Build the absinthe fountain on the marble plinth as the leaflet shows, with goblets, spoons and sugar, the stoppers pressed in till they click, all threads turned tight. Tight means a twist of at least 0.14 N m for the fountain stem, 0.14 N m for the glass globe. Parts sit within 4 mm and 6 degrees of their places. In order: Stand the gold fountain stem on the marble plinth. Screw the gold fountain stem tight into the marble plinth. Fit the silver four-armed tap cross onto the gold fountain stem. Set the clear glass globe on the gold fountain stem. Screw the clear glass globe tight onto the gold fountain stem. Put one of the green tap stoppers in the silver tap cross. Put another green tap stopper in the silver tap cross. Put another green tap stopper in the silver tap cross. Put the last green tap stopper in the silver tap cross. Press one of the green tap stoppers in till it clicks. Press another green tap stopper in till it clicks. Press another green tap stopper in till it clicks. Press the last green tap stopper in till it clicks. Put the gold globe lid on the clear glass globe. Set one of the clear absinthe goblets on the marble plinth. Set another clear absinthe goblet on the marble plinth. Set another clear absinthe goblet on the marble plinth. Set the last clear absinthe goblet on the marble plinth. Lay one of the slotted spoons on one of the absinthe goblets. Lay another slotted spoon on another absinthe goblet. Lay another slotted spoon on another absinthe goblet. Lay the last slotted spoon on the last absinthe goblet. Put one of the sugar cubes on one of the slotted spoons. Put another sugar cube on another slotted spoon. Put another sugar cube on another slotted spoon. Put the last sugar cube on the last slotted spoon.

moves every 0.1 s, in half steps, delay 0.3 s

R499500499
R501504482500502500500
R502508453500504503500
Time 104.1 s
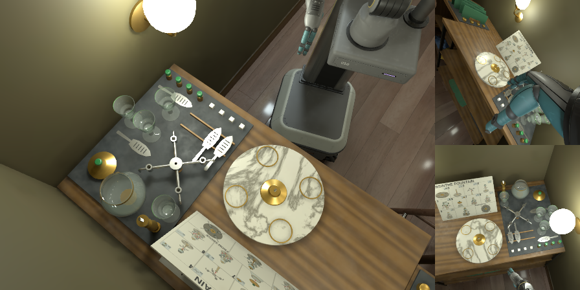C570 R560679396500600500469500405080t513490603i518589604m503590605e629626466

R506516416499508507500
R507524385498510509500
R510528364496510507500
R508532354495508506500
R510534349493508505500
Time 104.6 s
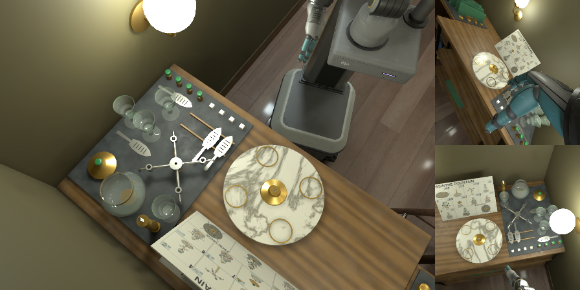C570 R560680391499600500467499405080t513490603i518589604m503590605e628624463

R512534349490506505500
R512536349489506503500
R511536351487506502500
R511536351489506501500
R513536352489506501500
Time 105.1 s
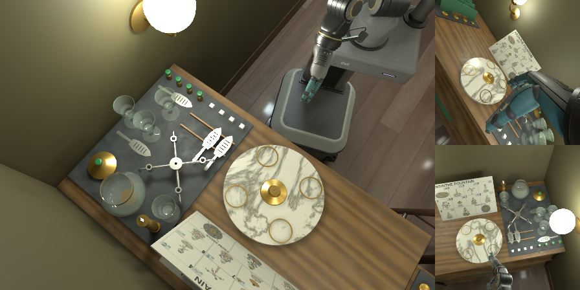C570 R562686359495600496462495408080t513490603i518589604m503590605e624620443

R515538352487506502500
R516538355487508502500
R513532369489510503500
R512526392490510502500
R509518425
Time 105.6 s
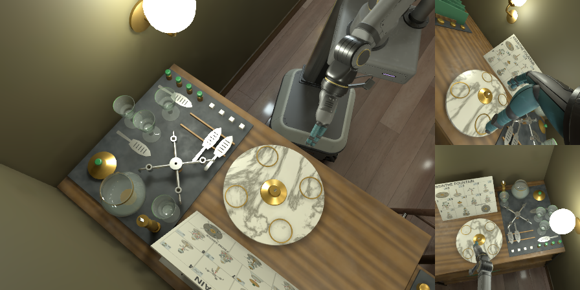C570 R564693333494599490458489410080t513490603i518589604m503590605e625624416

R505510456
hold
hold
hold
hold
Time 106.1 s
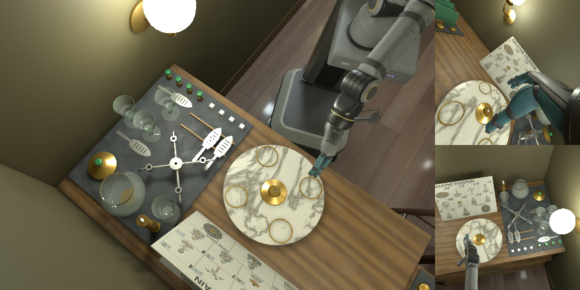C570 R566698312492599486454483413080t513490603i518589604m503590605e626631401

hold
R499498501
hold
R496498502
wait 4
R500494500
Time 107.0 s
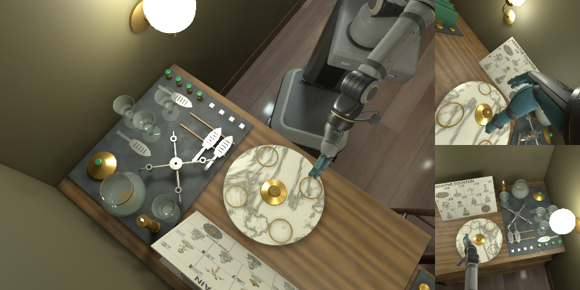C570 R566698312492599485454483413080t513490603i518589604m503590605e626632401

R500480500e506484497
R500460500e507466498
R500444500e507452498
R499438501e503446500
R497440500e501444501
R499444499e500444500
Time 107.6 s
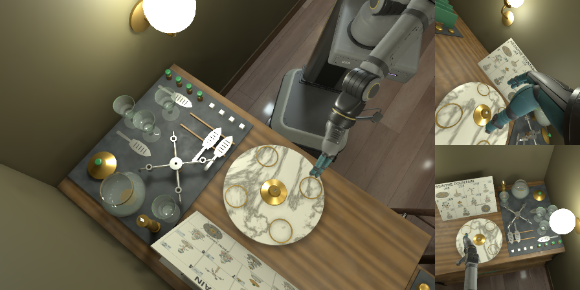C570 R566695312492599485453483413080t513490603i518589604m503590605e626630401

R499456499e497446497
hold
hold
R499498501
hold
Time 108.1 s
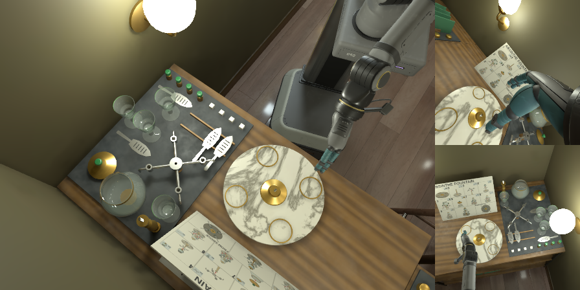C570 R565683312492599485454483413080t513490603i518589604m503590605e626619400

hold
B501499499
B506496495
B514489488
B524482481
B533475474
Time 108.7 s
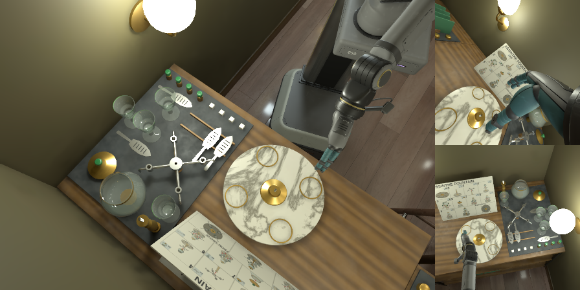C570 R565682312492599485453483413080t513490603i518589604m503590605e626616400

B540469467
B545464462
B548461459
B550459457
B551459457
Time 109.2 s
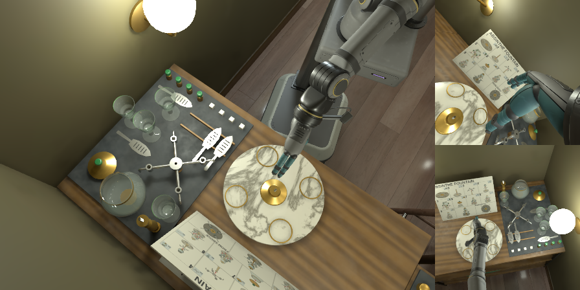C570 R540682308490599486447483417080t513490603i518589604m503590605e607616391

B549461459
B545464462
B540469466
B533474472
B525481479
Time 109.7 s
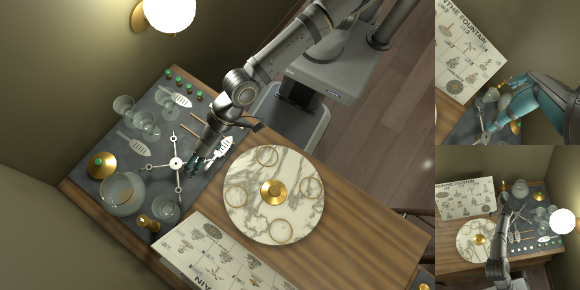C570 R484683307488599488433483428080t513490603i518589604m503590605e568616379

B516488487
B507495494
hold
hold
hold
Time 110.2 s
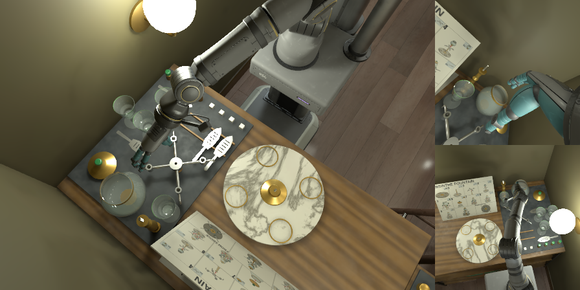C570 R457683310488599489428483433080t513490603i518589604m503590605e545616374

hold
hold
hold
Ri501500500m501500500
Ri502500500
Rm502500500
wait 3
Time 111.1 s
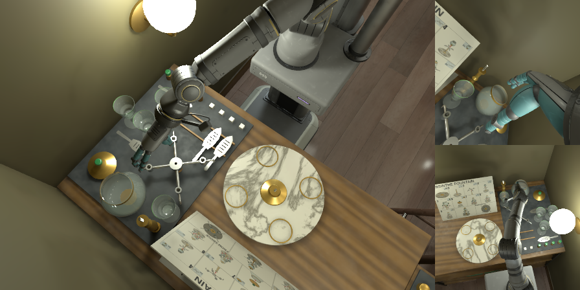C570 R458682311487599489427483433080t513490603i519589604m504590605e544616374

hold
R489500479499504501500t500502501i500495501m500497500
R479500457494508503500t500508501i500489501m500492500
R475504426490508505500t500512501i500486501m500488500
R480506403486506504500t500511501m500488500
R487510386482500499500t500509500i500496500m500495500
R493514380479494497500t500505499i500499500m500496500
R490524383478494491500t500503500i500495500m500495500
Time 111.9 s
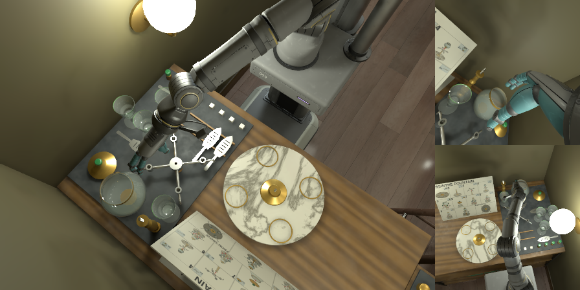C570 R455682305486598487426481436072t513495604i520578606m505582605e543620370

R485532395481496485500t500497499i500499500m500498500
R478538420484500482500t500503500i500499500m500498500
R473538449489504485500t501521498i500492500m500491499
R479528473494506489500t500499500i500501500m500501500
Rt500495499m500503500
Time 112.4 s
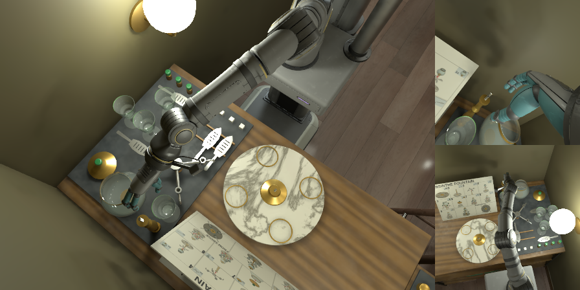C570 R452686282489596475426475438055t513505605i520572606m505573605e536633360

hold
hold
hold
hold
hold
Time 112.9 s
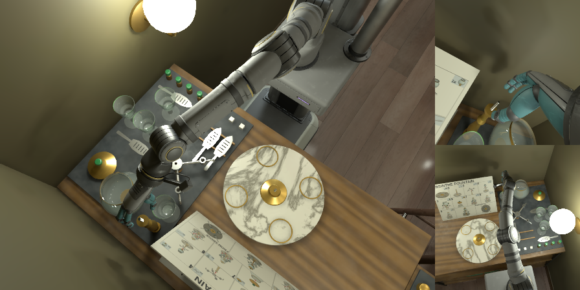C570 R449691275495596471423478441052t513507605i520572606m505573605e529644357

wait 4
R492518500
R486536498
R483548495
R486552495
R491550495
R494548495
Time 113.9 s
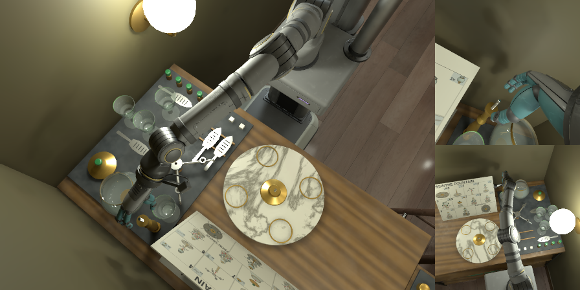C570 R448694275495595471422478441056t513505604i520573606m505574605e528646357

R497546494
R497544494
R498530496
hold
hold
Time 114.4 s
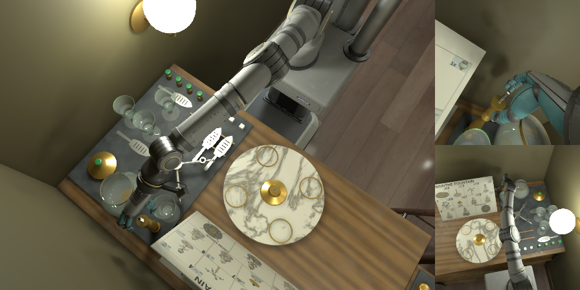C570 R446704273495596471422478441056t513505604i520573606m505574605e525652356

Rt500505500i500499499m500497500
Rt500507500i500497499m500495500
Ri500495500m500495500
R500500503t500506500i500494500m500495500
Ri500495500m500495500
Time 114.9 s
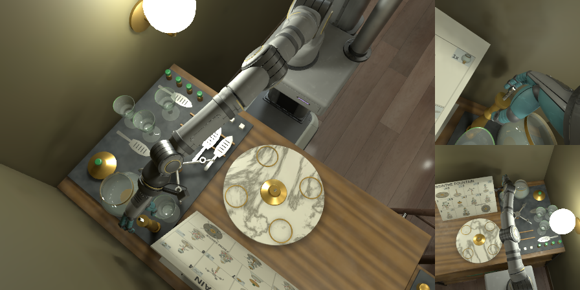C570 R446707273495595471422478441053t513507604i520572605m505572605e524655356

Rt500504500i500495500m500495500
Rt500503500i500495500m500495500
Rt500504500i500495500m500495500
Ri500496500m500495500
Rt500503500i500496500m500495500
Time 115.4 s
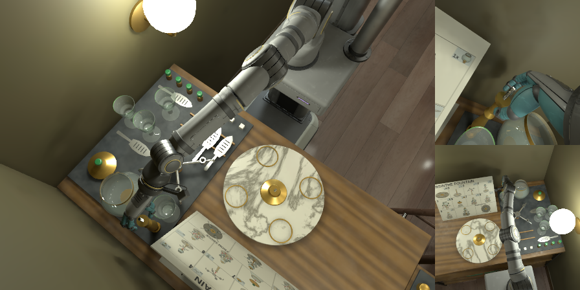C570 R446707273495595471422478441037t513514604i520564605m505564605e524655356

Rt500503500i500496500m500495500
Rt500499500i500496500m500495500
Rt500501500i500501500m500499500
Rt501513498i500495499m500495498
Rt502527492i499490497m499490495
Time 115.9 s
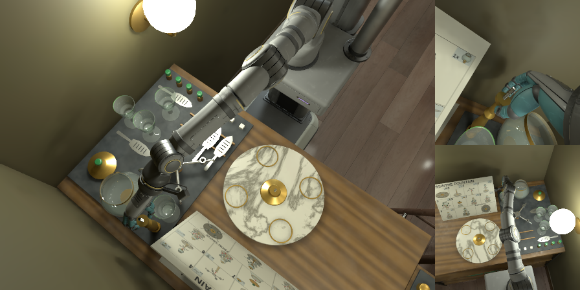C570 R446707273495595471422478441029t513517604i520559605m505558605e525655356

Rt503533487i498484495m499485493
R500498500t503531488
Rt503531488i498483495m500484494
hold
hold
hold
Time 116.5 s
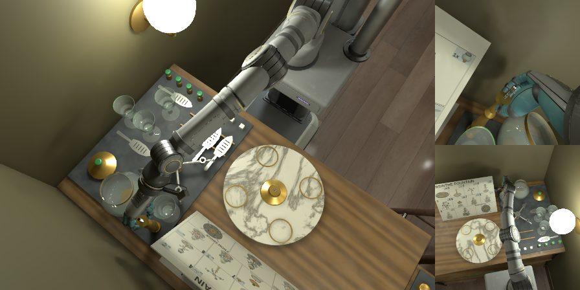C570 R446708273495595471422478441023t513521604i520558605m504556605e524655356

hold
hold
hold
R501496501
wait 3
R500484503
R500470503
R500454503
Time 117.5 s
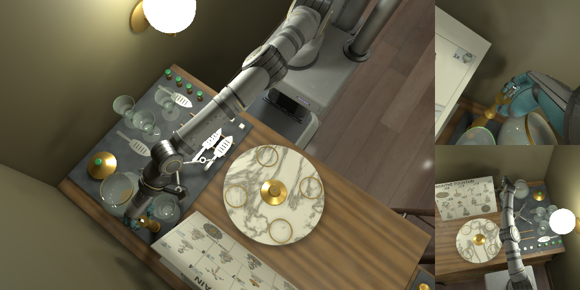C570 R446708273495595471422478441023t513520604i521557605m505556605e525655356

R500444503t505532487
R500444503
R500446503
R500462503
hold
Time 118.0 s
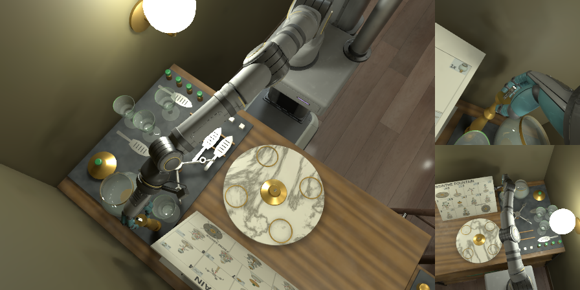C570 R446703273495595471422478441023t513520604i521557605m505556605e525652356

hold
hold
hold
R492474500497504503500
R483448501495506506500
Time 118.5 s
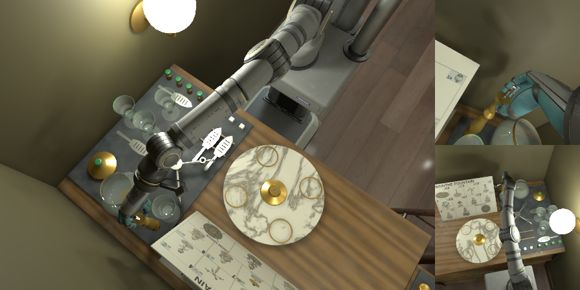C570 R446696273495596471422478441023t513520604i521557605m505555605e525650356

R478416510495508509500
R479396524496506507500i497483494
R492386544497500506500e521432519
R509390565499492501500e533408530
R532404581499482499500e545386546
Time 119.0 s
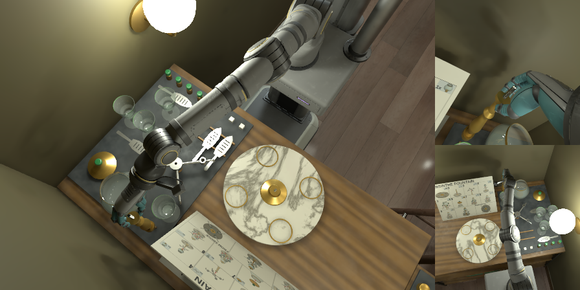C570 R444690273492595469422475443023t514520604i521557605m505555605e525649357

R551424592501476496500e547380564
R568450597503470494500
R580474599504468496500
R587498601504466496500
R588516599503466497500
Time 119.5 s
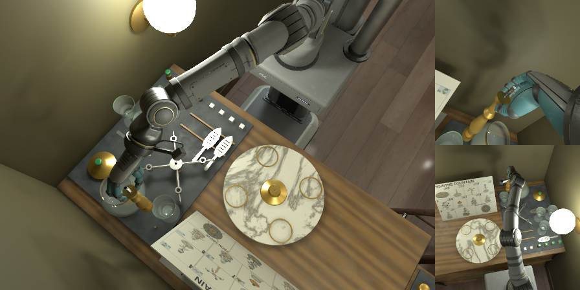C570 R446670285493594467425473439023t514520604i521557605m505555605e532632364

R584530595503468497500
R575540590501470499500
R562540575501476499500
R547536559501482499500
R527524535501488499500
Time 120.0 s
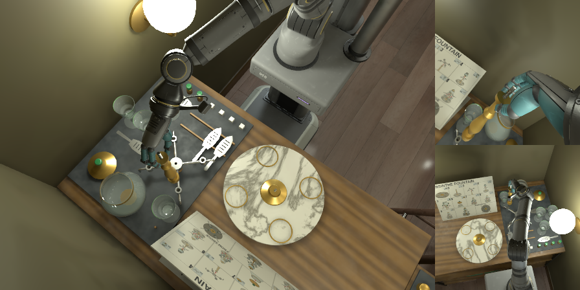C570 R465670306502595469442476423023t514520604i521557605m505555605e540613382

R514512518
hold
hold
hold
hold
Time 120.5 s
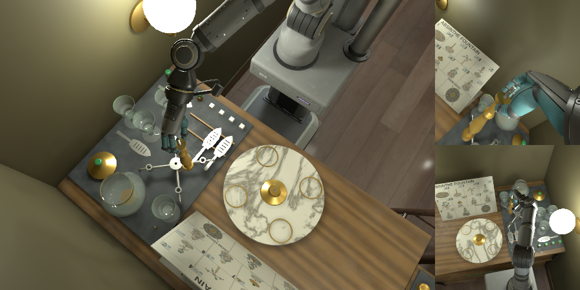C570 R472676315506595469450476417023t514520604i521557605m505555605e543609390

hold
hold
R497498500
hold
hold
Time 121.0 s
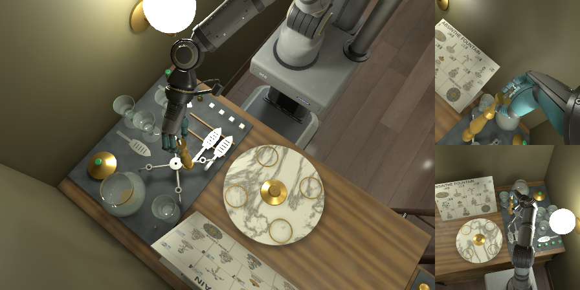C570 R473676315506595470450477417023t514520604i521557605m505555605e543609390

R499498501
hold
hold
B500501500
B498507500
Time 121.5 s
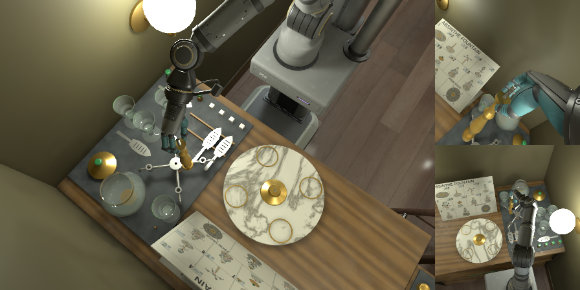C570 R472677315506595470450477417023t514520604i521557605m505555605e543610390

B495519500
Rt502532487i497482493m500486493 B492533499
B489545499
B487554499
B486558499
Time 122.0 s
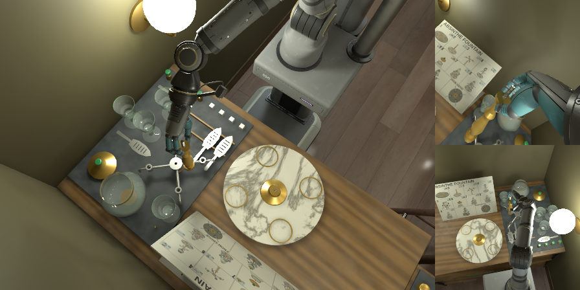C570 R477677314506595469450477417023t514520604i521557605m505555605e546610388

B486558499
B487555499
B489548499
B491538500
Rt505532487i497483494m498485494 B494526500
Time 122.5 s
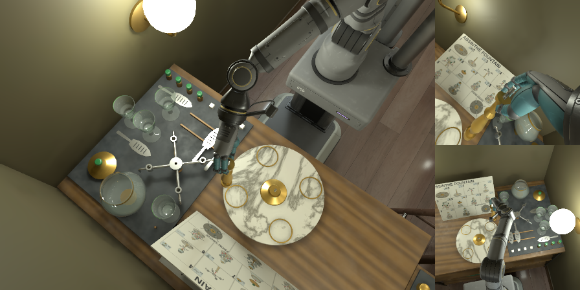C570 R505677301506595470450477417023t512520604i521556605m507556605e572610377

B497512500
hold
hold
hold
hold
